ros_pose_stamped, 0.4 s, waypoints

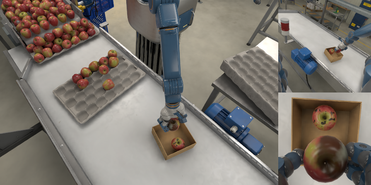R 572 -469 143, 28 -9 -96, -30 -96 0, 53, tips 0 -38 116, 16 38 117, -15 36 117. L 431 85 491, 57 -78 -26, -71 -63 33, 115, tips 0 72 116, 15 -71 117, -15 -71 117. Camera 742 -805 903, -43 36 -83, 65 76 -1
right_pose: {position: {x: 0.5717, y: -0.4687, z: 0.1426}, orientation: {x: 0.978, y: -0.148, z: 0.145, w: 0.023}}
right_gripper: {position: 0.0527}
right_thumb: {thumb_x: 0.0000, thumb_y: -0.0382, thumb_z: 0.1156}
right_index: {index_x: 0.0156, index_y: 0.0380, index_z: 0.1170}
right_middle: {middle_x: -0.0147, middle_y: 0.0362, middle_z: 0.1171}
left_pose: {position: {x: 0.4309, y: 0.0853, z: 0.4908}, orientation: {x: 0.760, y: -0.231, z: 0.487, w: 0.364}}
left_gripper: {position: 0.1146}
left_thumb: {thumb_x: 0.0000, thumb_y: 0.0720, thumb_z: 0.1156}
left_index: {index_x: 0.0152, index_y: -0.0707, index_z: 0.1173}
left_middle: {middle_x: -0.0152, middle_y: -0.0707, middle_z: 0.1173}

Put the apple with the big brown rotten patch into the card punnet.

right_pose: {position: {x: 0.5721, y: -0.4693, z: 0.1217}, orientation: {x: 0.978, y: -0.148, z: 0.146, w: 0.024}}
right_gripper: {position: 0.0381}
right_thumb: {thumb_x: 0.0000, thumb_y: -0.0313, thumb_z: 0.1142}
right_index: {index_x: 0.0143, index_y: 0.0320, index_z: 0.1160}
right_middle: {middle_x: -0.0134, middle_y: 0.0312, middle_z: 0.1161}
left_pose: {position: {x: 0.4309, y: 0.0855, z: 0.4908}, orientation: {x: 0.760, y: -0.231, z: 0.487, w: 0.364}}
